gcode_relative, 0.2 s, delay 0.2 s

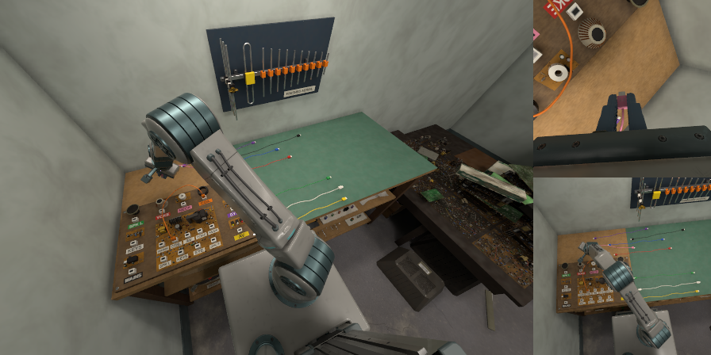R 621 362 146, 39 35 -85, 47 72 51, 13. Base. Camera -6 122 746, 58 -23 -78, -37 -93 0

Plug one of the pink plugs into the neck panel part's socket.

G91 G1 X-25.2 Y-8.7 Z-4.1 A-6.3 B-4.0 C4.4 S0.0
